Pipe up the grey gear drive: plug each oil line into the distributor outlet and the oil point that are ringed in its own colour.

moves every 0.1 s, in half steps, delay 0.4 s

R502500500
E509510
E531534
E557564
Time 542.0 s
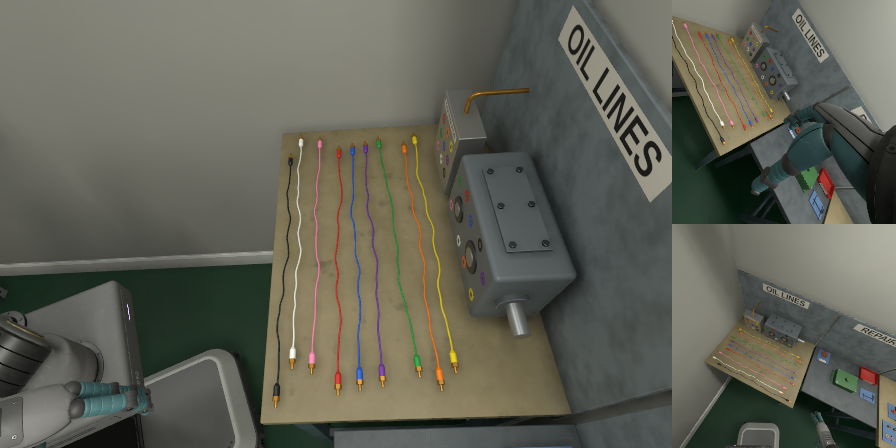C558 R431599260500600500592500539081t513490603i518589604m503590605e352589286

E575583
E572580
E551556
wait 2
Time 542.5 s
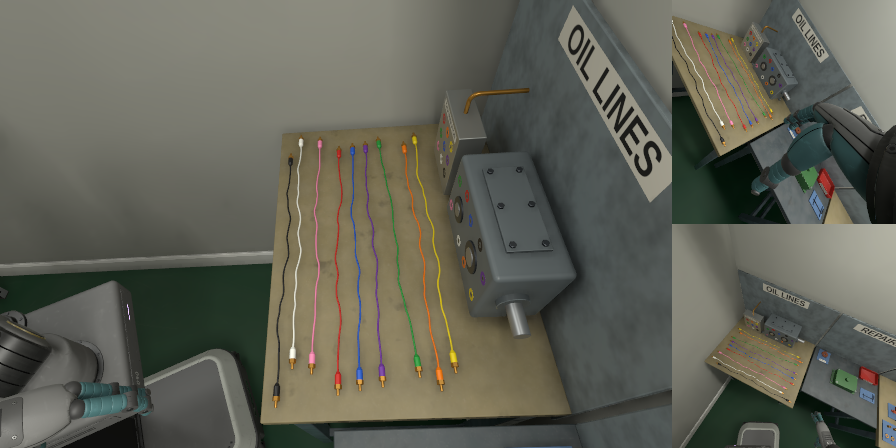C558 R432599259500600500592500539081t513490603i518589604m503590605e352589286

hold
hold
hold
hold
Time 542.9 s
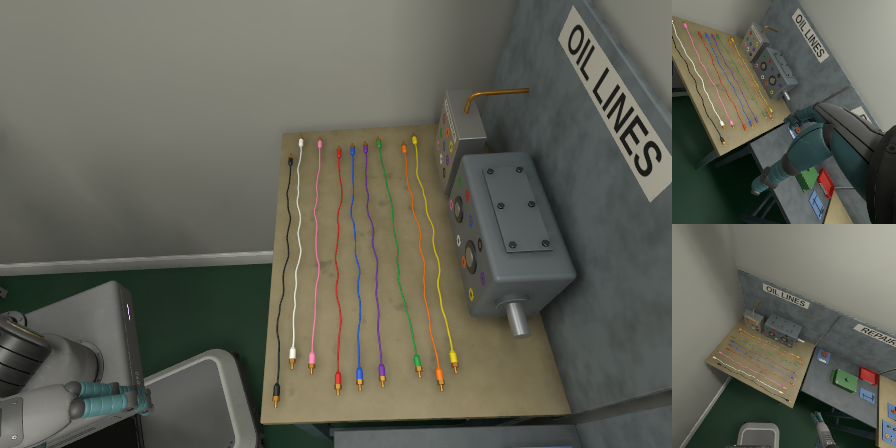C558 R432599260500600500592500539081t513490603i518589604m503590605e352589286

hold
Ri499500500m500494500
Ri497500500m500472495
Ri496500500m501453477
Ri496500500m502457463
Rm503475466
hold
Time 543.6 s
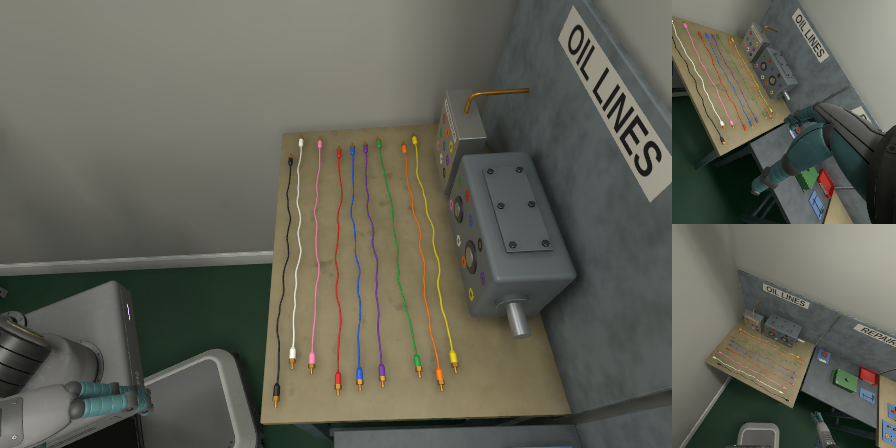C558 R432599260500600500592500539081t513490603i518589604m503588605e352589286

hold
Rm500500495
R502498501
R502490501e500490500
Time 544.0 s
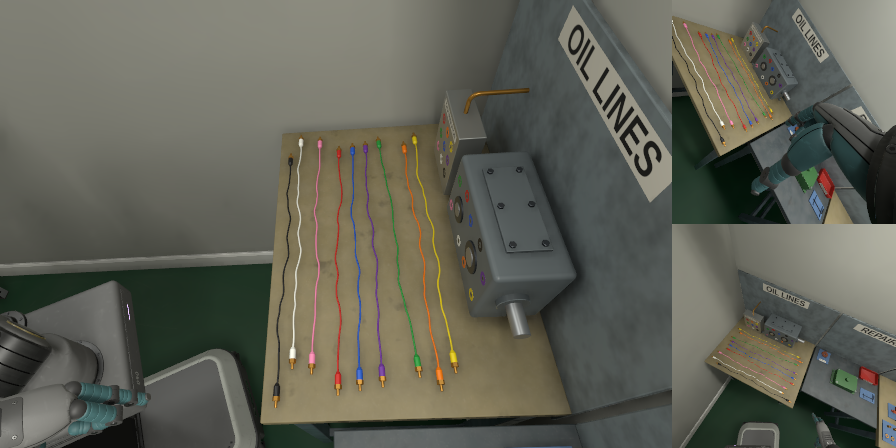C558 R432599260500600500592500539061t513490603i513588604m505538572e352589286

R502472501e500472500
R502454501e500456500
R502442501e502446499
R502440501e502444499
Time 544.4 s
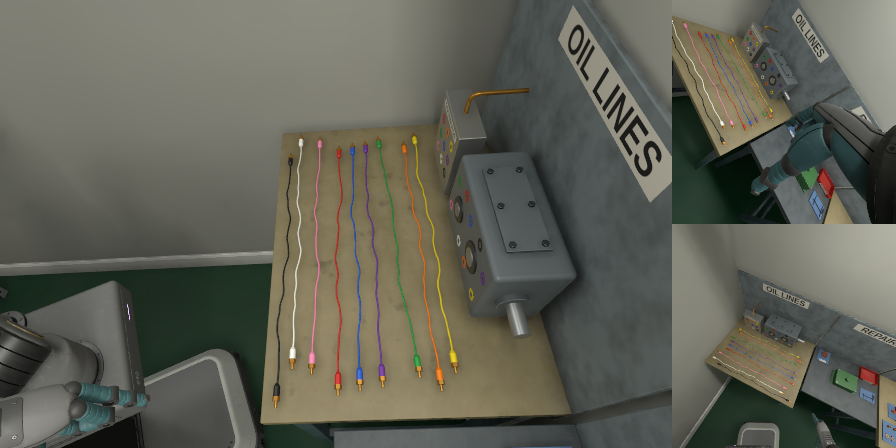C558 R432599260500600500592500539060t513489603i513588604m505537563e352589286

R502450501e498446501
R502468501e498462501
hold
hold
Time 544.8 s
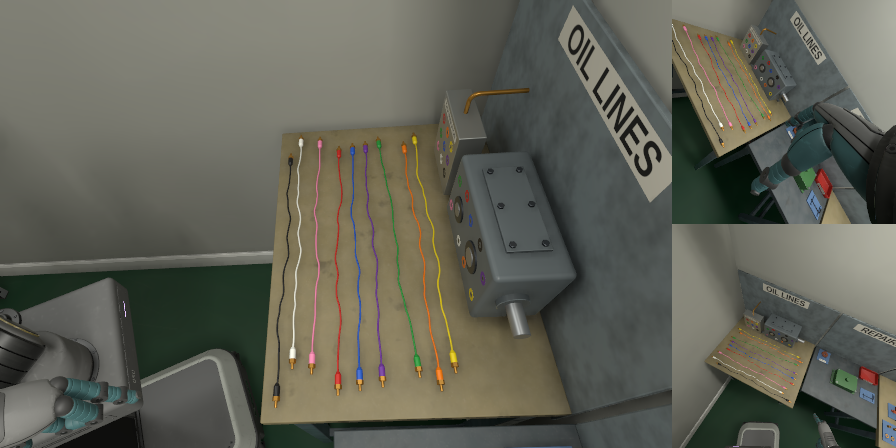C558 R431593260500600500592500539060t513489603i513588604m505537562e352584285

hold
hold
B502502498
B509506492
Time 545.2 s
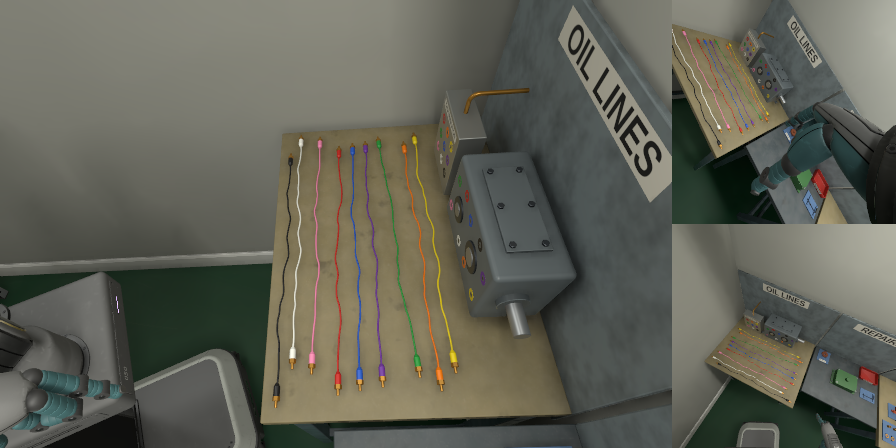C558 R432587260500600500592500539060t513489603i513588604m505537562e352577286

B519512483
B530519474
B539525466
B547530459
R502498502 B553533454
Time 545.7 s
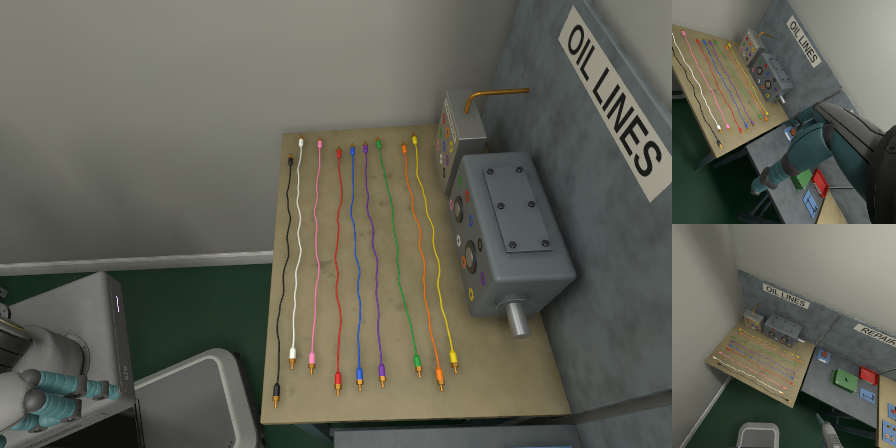C558 R432587260500600500592500539060t513489603i513588604m505537562e353577287

B557535450
B559536448
R502500498 B559537448
B557536450
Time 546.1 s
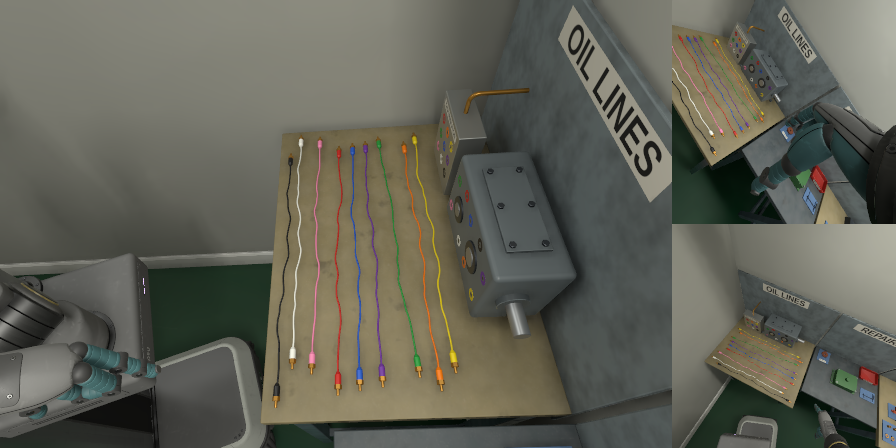C558 R440587266500600500595500530060t513489603i513588604m505537562e364577299

B553533454
B548529459
B540525465
B531519473
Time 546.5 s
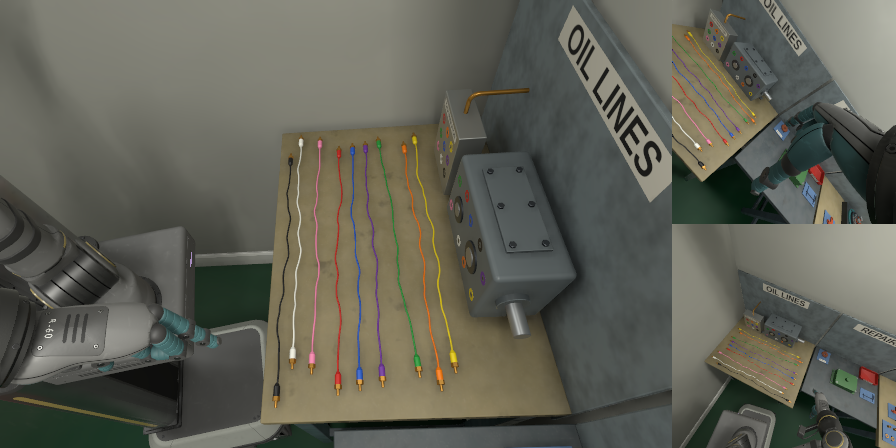C558 R453587273500600500599500516060t513489603i513588604m505537562e382577317

B520513482
B510506491
hold
hold
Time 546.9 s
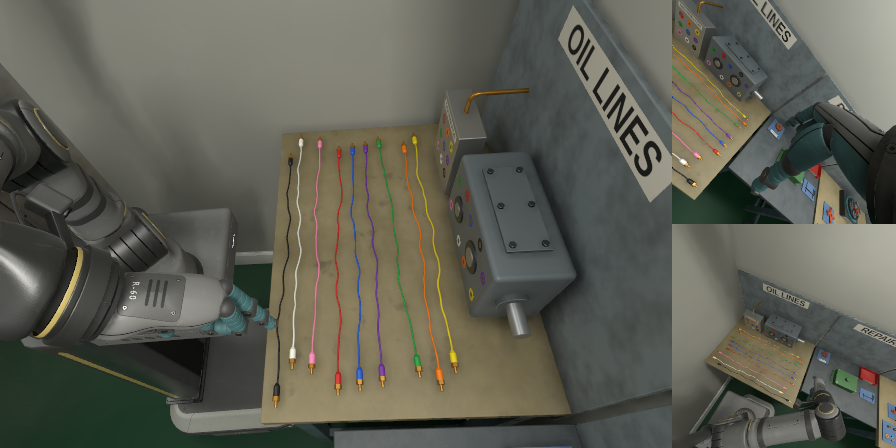C558 R465587278500600500600500504060t513489603i513588604m505537562e400577330

hold
hold
hold
hold
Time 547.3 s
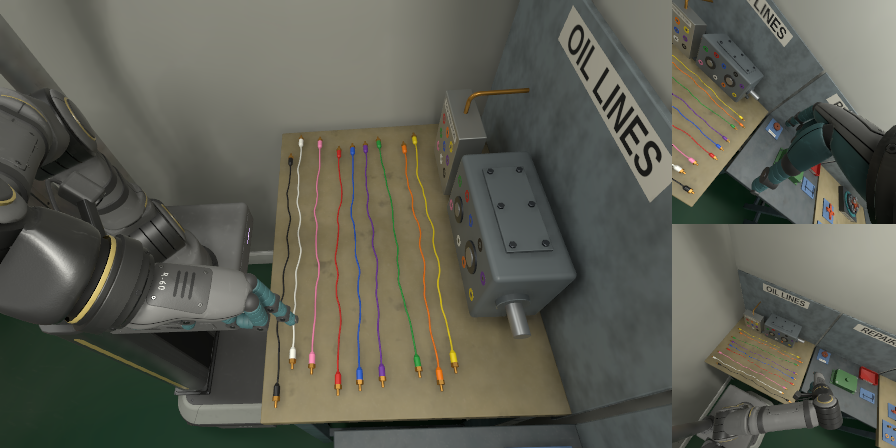C558 R468587279500600500600500501060t513489603i513588604m505537562e405577334

hold
Re493500495
hold
hold
Re489500491
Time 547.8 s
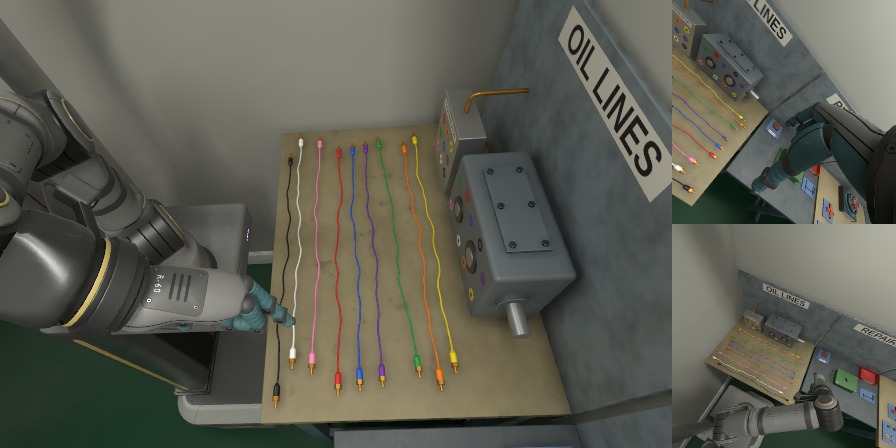C558 R468587279500600500600500501060t513489603i513588604m505537562e405577333

hold
Re482502486
hold
Re478502483
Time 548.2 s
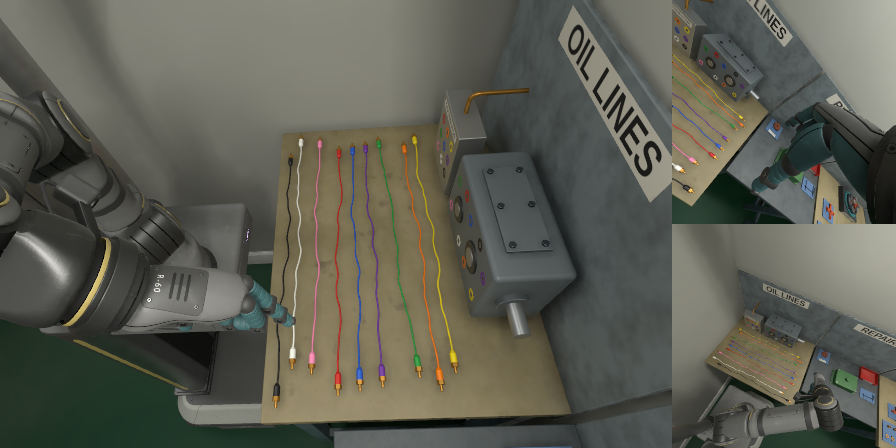C558 R468587279500600500600500501060t513489603i513588604m505537562e404577333

Re475502479
R502500500e470504474
Re467508466
Re462512459
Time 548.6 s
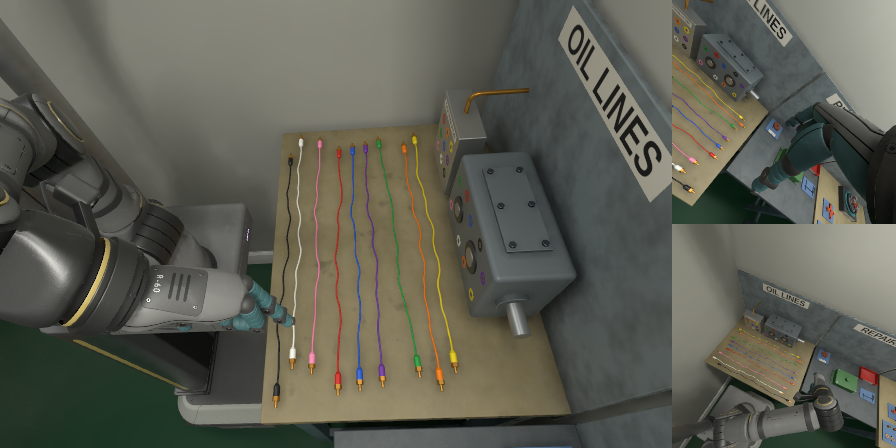C558 R468587279500600500600500501060t513489603i513588604m505537562e402577331

Re461516451
Re460518443
Re461522436
Re465528432
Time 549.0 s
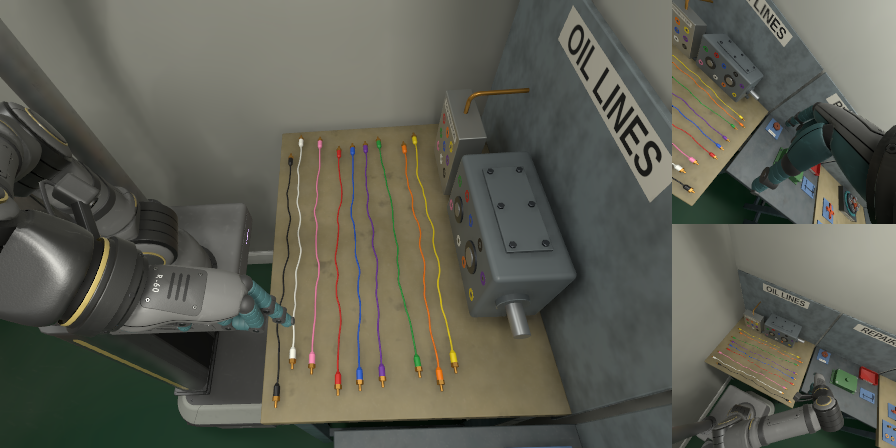C558 R468587279500600500600500501060t513489603i513588604m505537562e396578327

Re471532429
Re478536428
Re484538427
Re492542426
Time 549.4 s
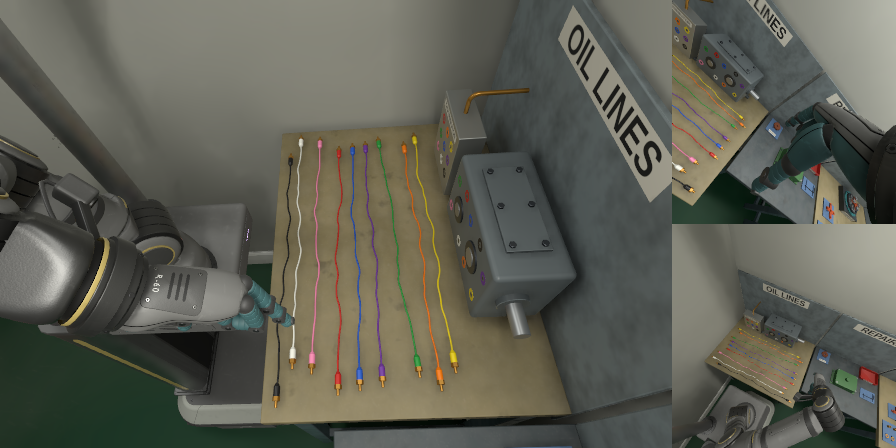C558 R468587279500600500600500501060t513489603i513588604m505537562e390581317

R502500500t500501501i500498501e499544428
R502508512502500500500t500507501i500493500e493538444
R502518530504500499500t500510499i500488494e482528468
R499532555506500501500t500512494i500488489e464520491
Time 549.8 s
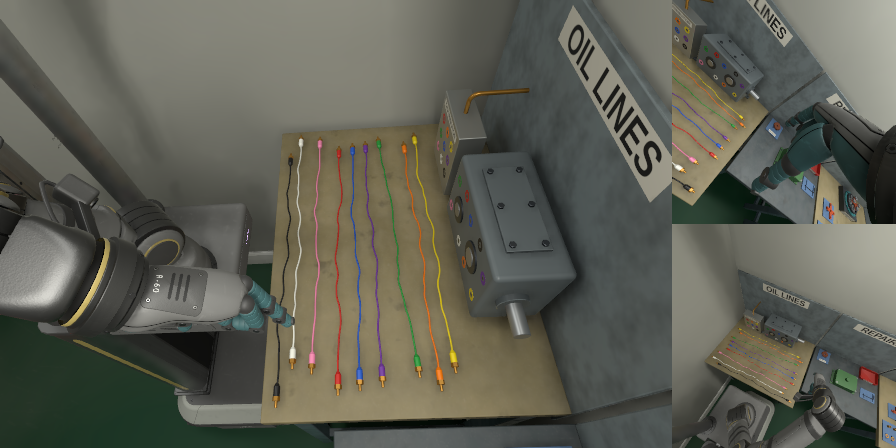C558 R468587279500600500600500501060t513489603i513588604m505537562e388585309

R498544577508500501500i500489487e452518502
R497556597510500501500i500490492e442518508
R497566613512500500500t497499492i501490496e441522510
R496574624512500500500i501491499e443524510
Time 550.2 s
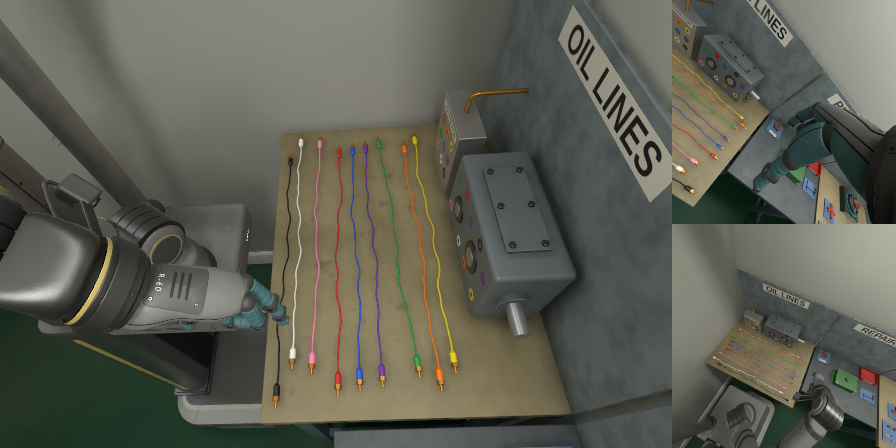C558 R468588281500600501600500501048t512496603i513576602m505537562e385592300

R495578628514500500500t499500488i501495500e453534494
R495578630514500500500t500506492i501495500e465538480
R495578630514498500500t500510495i500496500e475536477
R495578630514498500500t500510497i500497500e483532480
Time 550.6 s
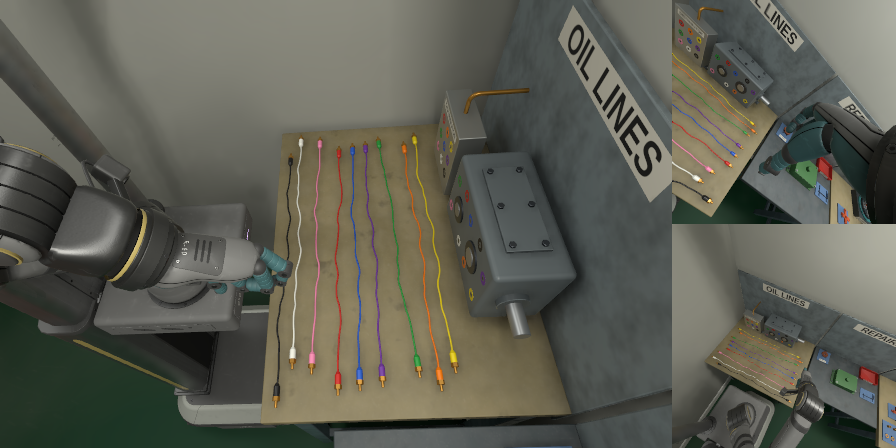C558 R467595293500600505600500501030t514508604i513565592m505537562e379594301

R495578630514498500500t501510499e488524485
R495578630514500500500t500504499i501495498e491514493
R495578630514500500500t500497500i500499500e494504501
R495580630514500502500t500501500i500501500
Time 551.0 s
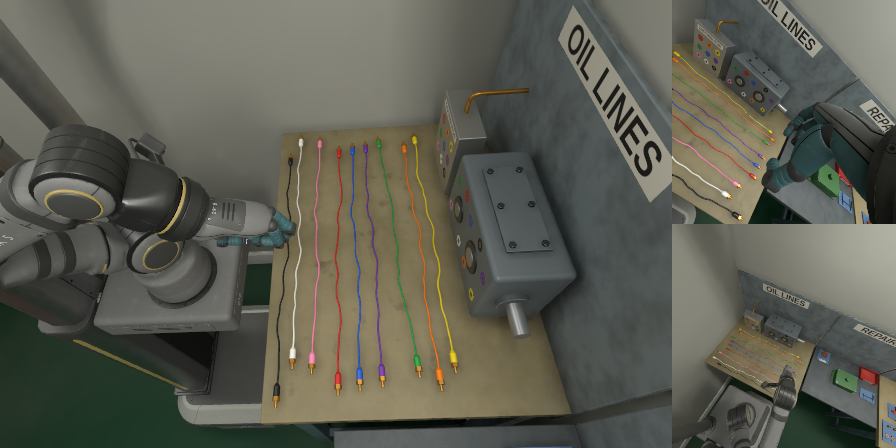C558 R466607313500599512600500501023t513512592i514558592m505537562e372599299

R497580630514498502500t500503500i500499500
R507578628514498500500t501513496i502489495m500500498
R518574625514498500500t501502500i500501500m500499500
R531570625514500500500m500500501e554438539
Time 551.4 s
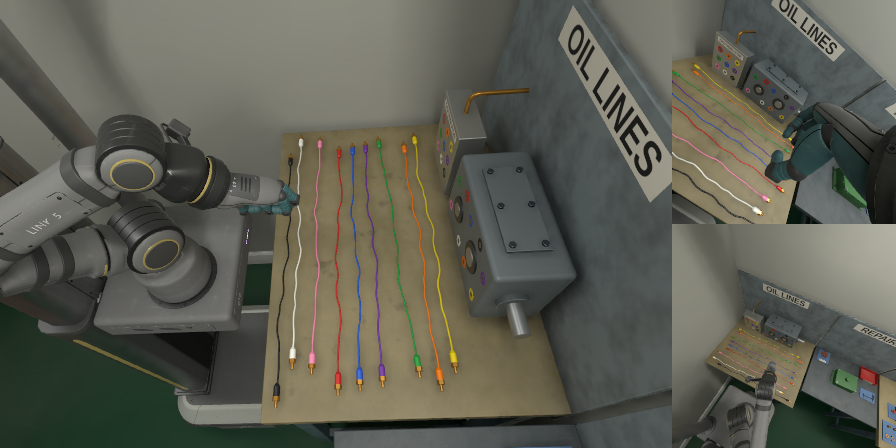C558 R465619334500598518600500501014t514519590i515554591m505537562e370602298

R541568626514500500500t500497502e570426553
R539566630512500500500e575424567
R532566633512500500500
R518566635512498500500
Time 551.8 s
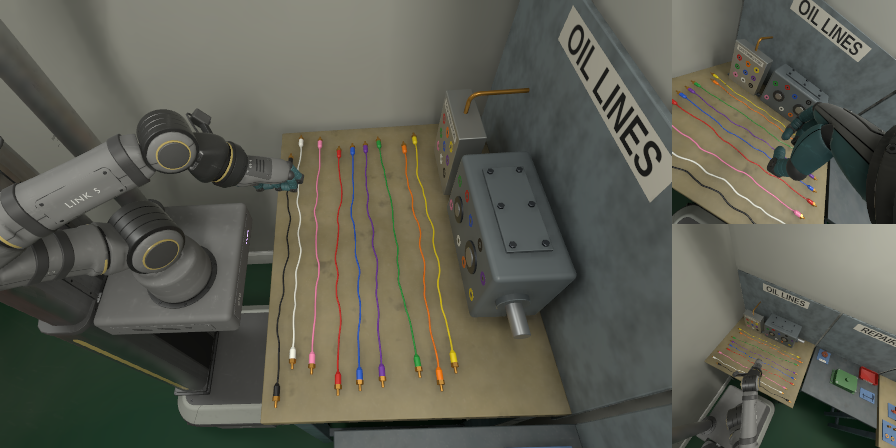C558 R466633356499597525600500502006t514525589i515551590m505536562e374595302

R505568634512498498500
R493572632514498498500
R481576630514500498500
R472582623514500500500
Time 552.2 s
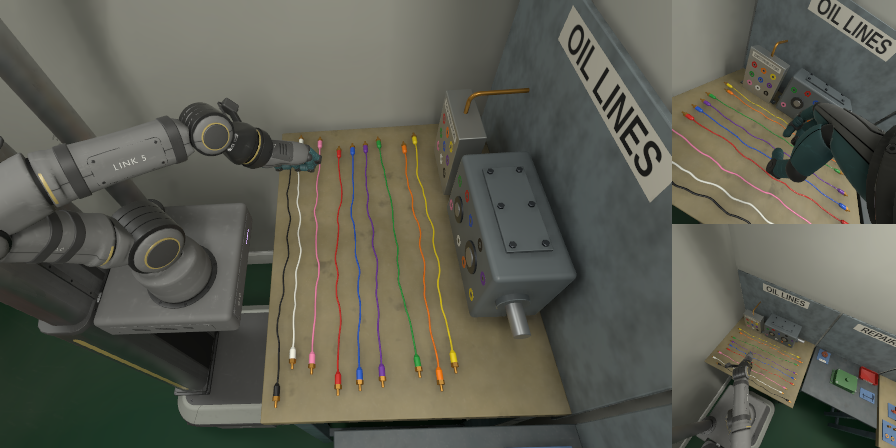C558 R471643376499595531600501502011t514523591i515556591m505537563e385584314

R463586616514500500500e549484598
R459588604514498502500
R458588594517498504500
R464586592517498504500
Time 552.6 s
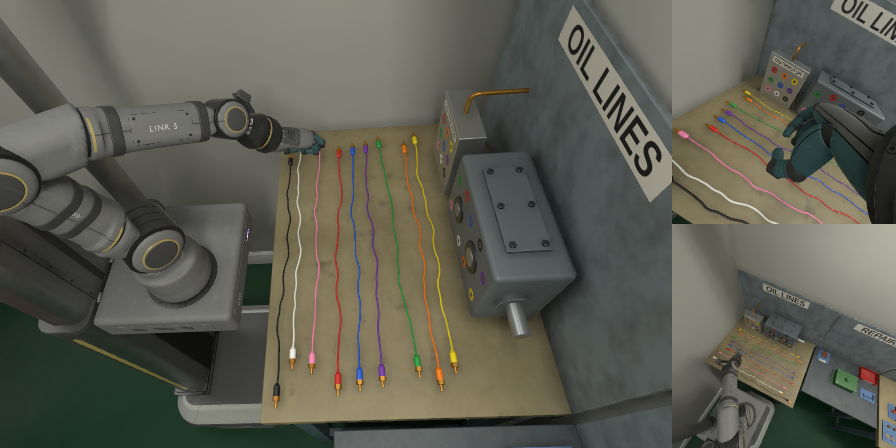C558 R470654397500593537600499502011t514523591i515556591m505537563e392578329

R473584600519498504500
R483582613518498502500e665536571
R489582618518498500500e683562573
R492580612518500500500e682588567
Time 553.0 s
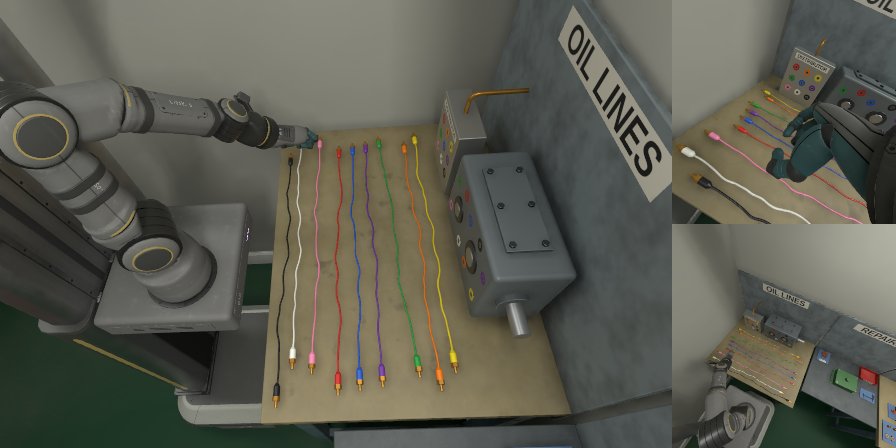C558 R464668412500591542600499502011t514523591i515556591m505537563e403577342

R497574597516500500500e663600557
R500566577e629600546
R501556552508500499500e590584537
R502544532e558564527
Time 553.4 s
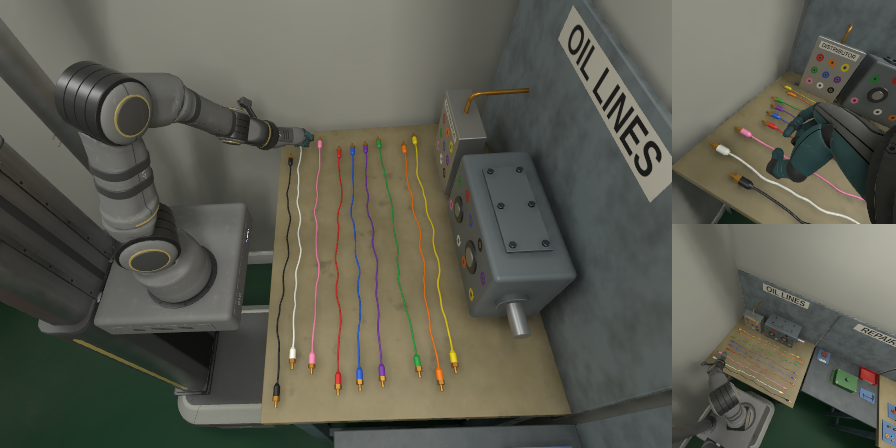C558 R461679427498588548600501503011t514523591i515556591m505537563e422581351

hold
R501512506
hold
hold
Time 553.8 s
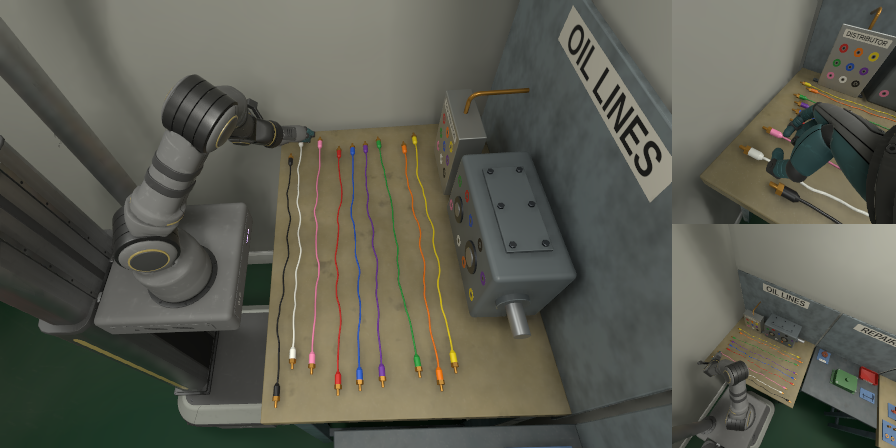C558 R460690441498585553600501503011t514523591i515556591m505537563e444595359

R502500498
hold
R500502500t500501499
R499506508502502500500t500504498i500497499m500500499e509516509
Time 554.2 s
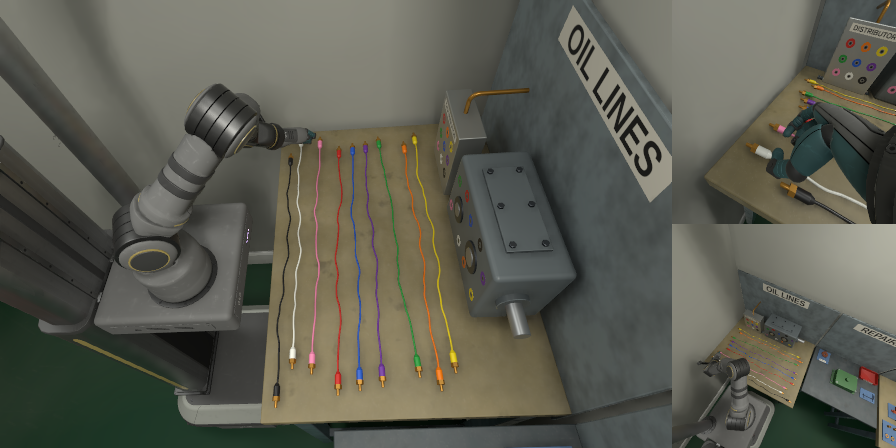C558 R460693443498584554600500503011t514523591i515556591m505537563e448600361

R498514518t500501500i500500501e518530514
R497524525500504500500t500504499i500496499e529546518
R497530527500504500500t501507497i501493497m500500497e533556520
R499532520t500499500i500500501m500499500e532556516
R498530514i500502501m500500501e528550512
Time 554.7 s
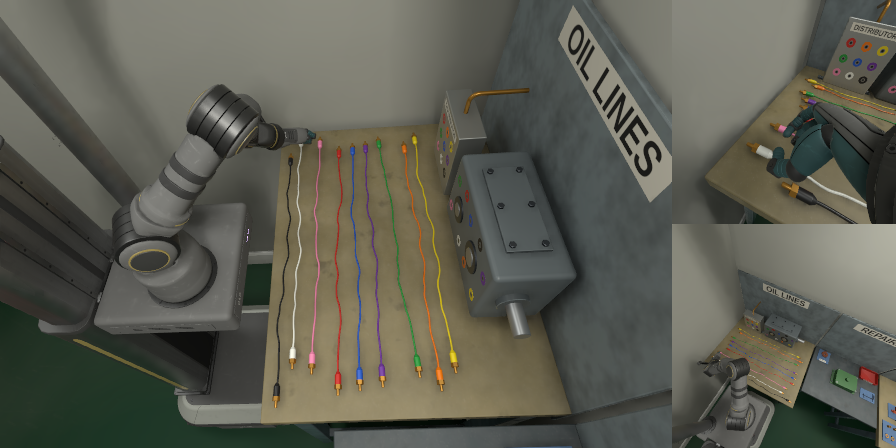C558 R460694444499584554600500503009t514525590i515555591m505537562e448600361

R499526506i499504502e523542507
R500524500e521536503
R500522498t500499501e518532500
R502516498e516528498
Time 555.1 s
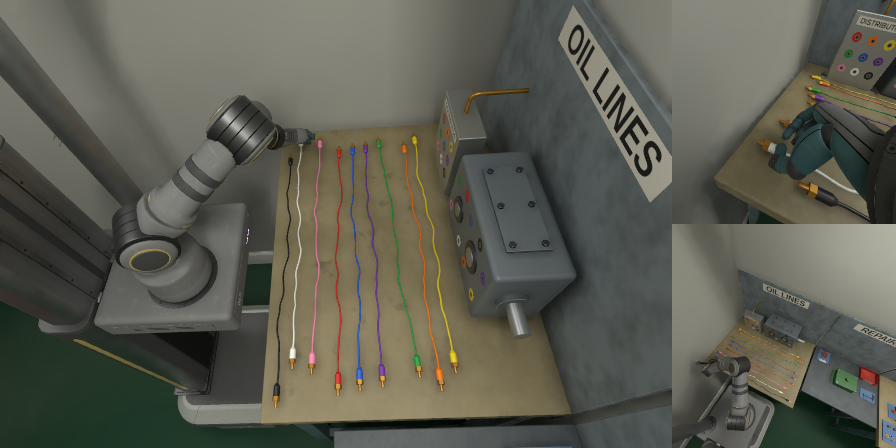C558 R459699448500584554600500501004t515528589i515552591m506536561e452608364

R502510498
hold
hold
hold
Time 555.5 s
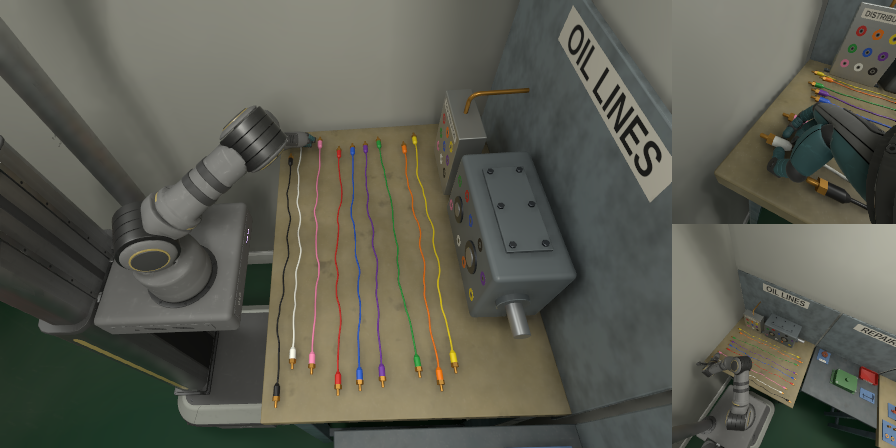C558 R459703448500584554600500501009t514524590i514555592m505537562e456614365

Rt500501500i500499500
Rt500505500i501495500
hold
Ri501495500
Rt499500500i500497500
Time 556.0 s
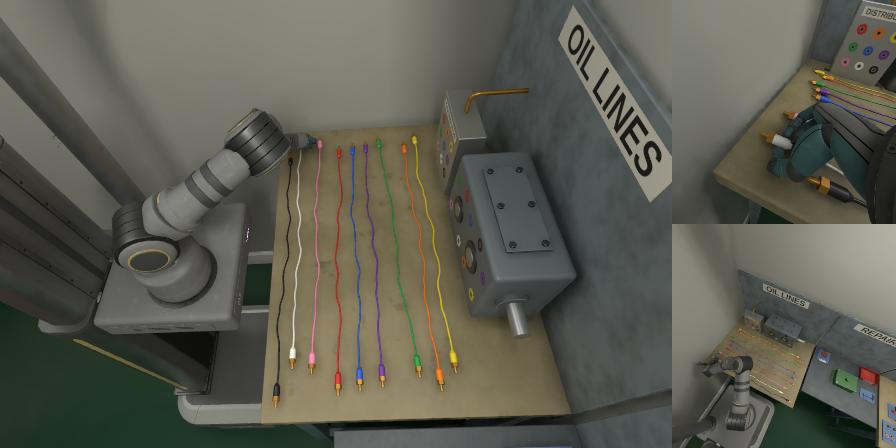C558 R459703448500584555600500501009t515524590i515555592m505537562e457616364

Rt500500499i500497499
Rt500505497i501493496m500500497
Rt501510495i502489494
hold
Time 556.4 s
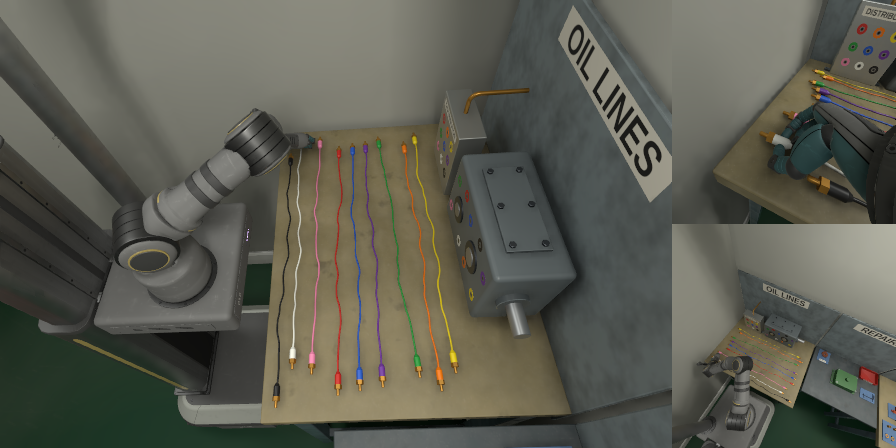C558 R459703448500584555600500501003t515528590i515551592m505537562e457616364

R502488498500502502500t500506498i501494498m500500497e505502491
R504470497502504502500t500504499i501497499e510502481
R515448492507514507500m500500497e512494466
R528432484512526513500m500500497e510482454
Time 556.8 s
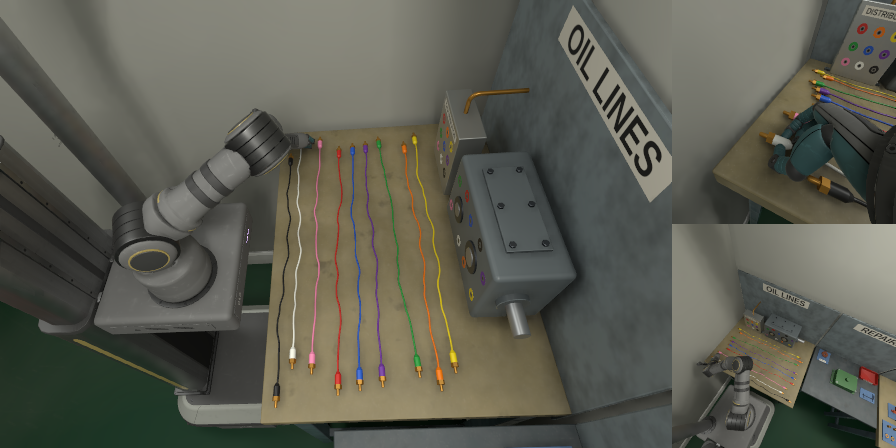C558 R459703448500584555600500501002t515528589i515548591m506537560e457616364

R549428475517540520500i500496498
R570434467521550523500
R587446458524556527500m500500498
R599460453526558529500e523512432
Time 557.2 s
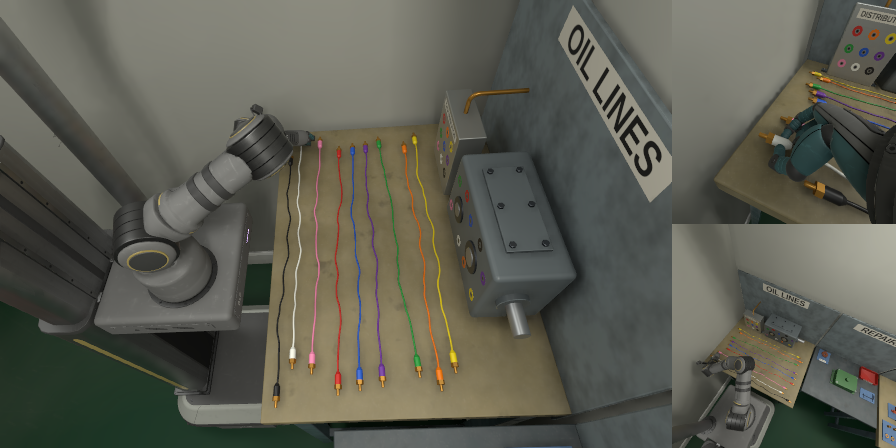C558 R460699448500583556600502497002t515528590i516549591m506537556e458616362

R604472450526558529500m500501498e535544427
R608480450526558529500e542574424
R608486450524558527500t501505497i501494497e541592428
R610490449524558527500t501507497e534600435
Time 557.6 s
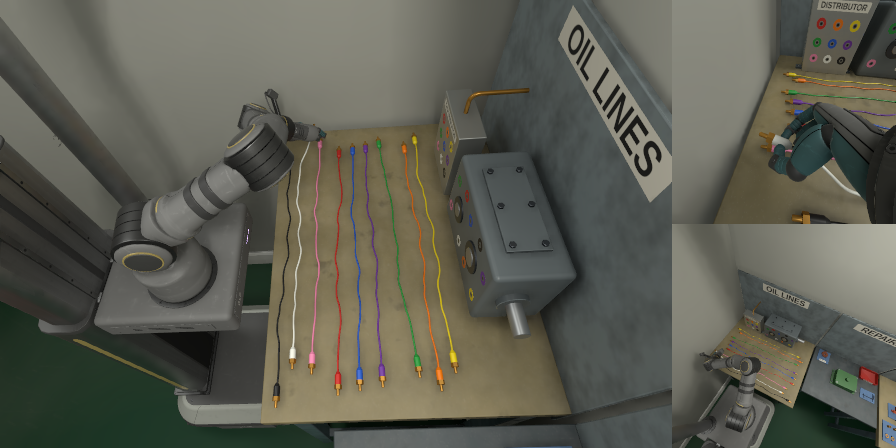C558 R471689444506577564595516473003t515528590i515549591m506537554e460613354

R610494449524558527500t501508497i502492496e525600446
R610496449526560529500t501509496i502492495e516600456
R610498449526560529500t501510496i502491495e512604466
R608502448526560529500e505600479
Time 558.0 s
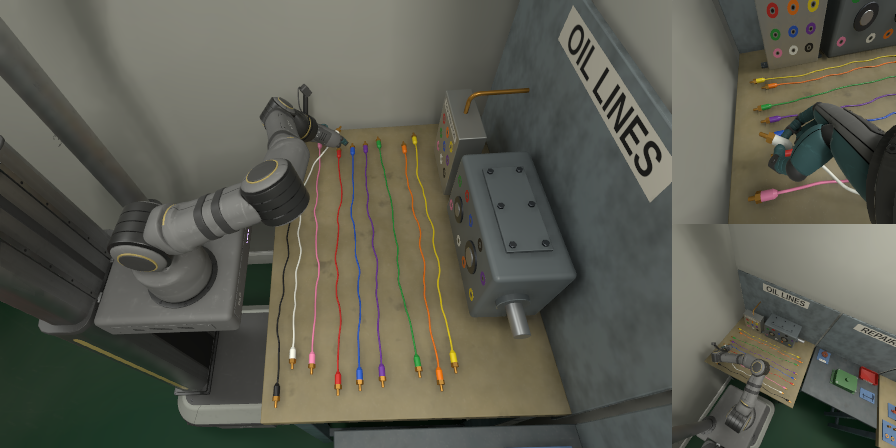C558 R487686437515569570579534449003t515528590i515548591m506538552e465621342

R610504449526558527500e501594492
R609510451524558527500e495590507
R609512455524558527500e493578523
R608518460524558527500e491566538
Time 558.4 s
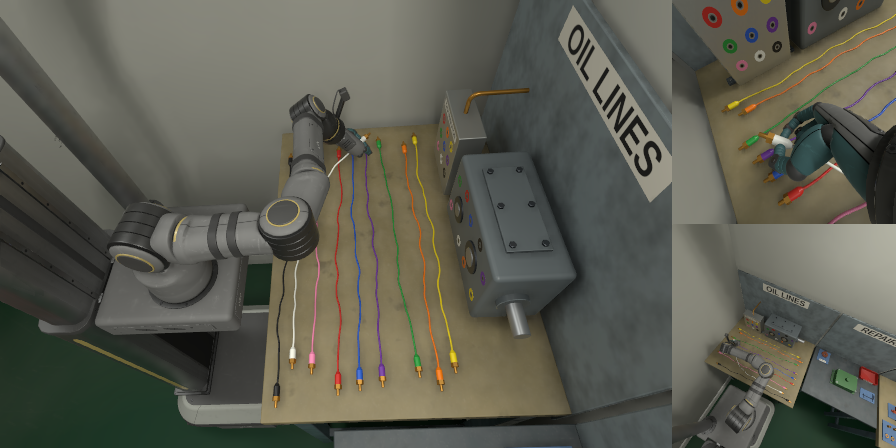C558 R505685430527563573554553434002t515528590i517548591m506538552e469637335

R603526466523554525500e490554548
R593528474521550523500e489540556
R574528482516536518500e494518549
R557524490509524511500
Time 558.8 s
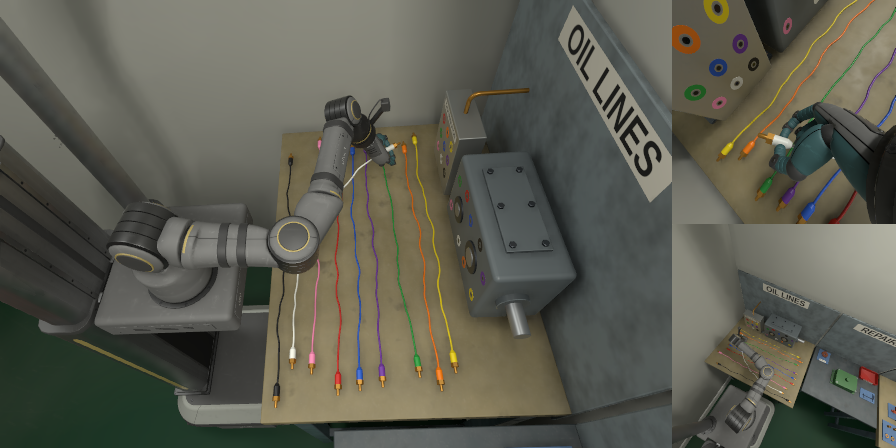C558 R522686423540559570523567430002t514528590i518548591m506538552e469651335

R538516495
Rt502507496i499493496
Rt502504498i498496498
hold
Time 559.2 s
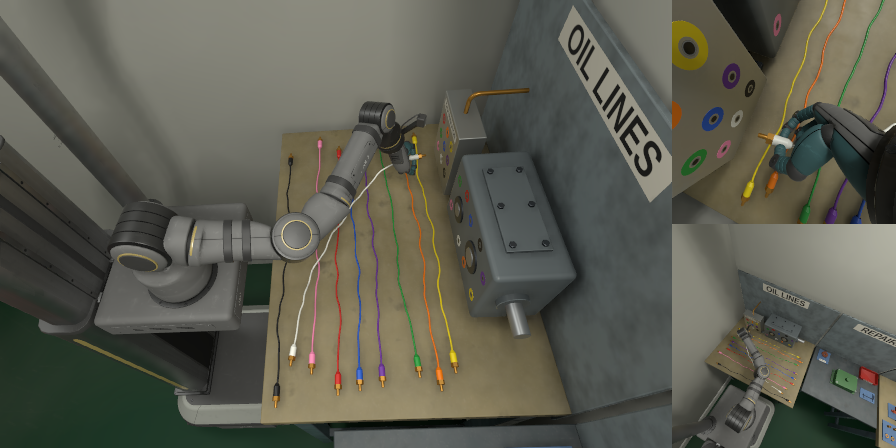C558 R536690419550558565497576435002t514528590i518548591m506538552e467658342

hold
Rt501504498i501496499
hold
hold
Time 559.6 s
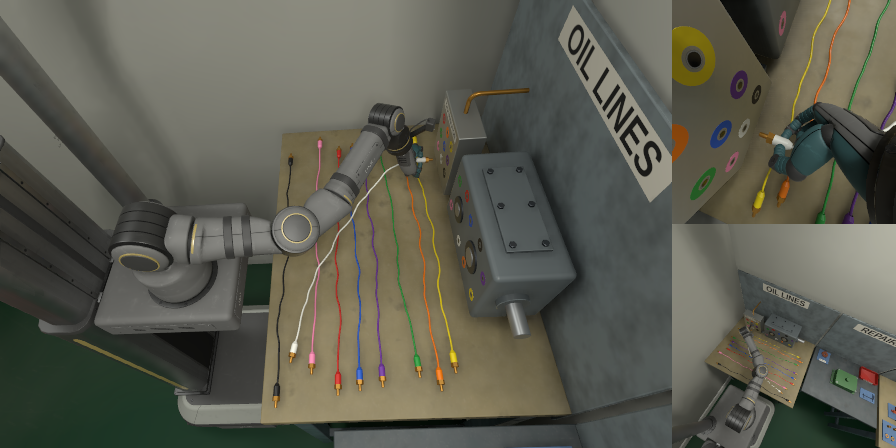C558 R540692418551557564494577436003t515528590i515548591m506538552e467657345

R499498496
hold
hold
R500498498
